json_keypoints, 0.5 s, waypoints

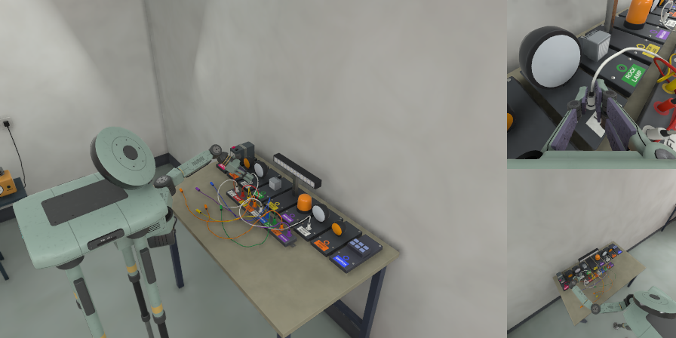R 873 245 63, 52 -63 -58, -77 -63 -1, 12. Base. Camera -176 -1238 1301, 49 68 -55, 80 -60 -1
{"arm": {"points": [811.3, 319.8, 132.4, 886.0, 254.8, 62.6, 861.0, 234.4, 62.4]}, "base": [0.0, 0.0, 0.000]}

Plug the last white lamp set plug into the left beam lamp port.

{"arm": {"points": [812.9, 319.8, 117.8, 882.0, 251.9, 46.3, 866.2, 239.0, 46.3]}}
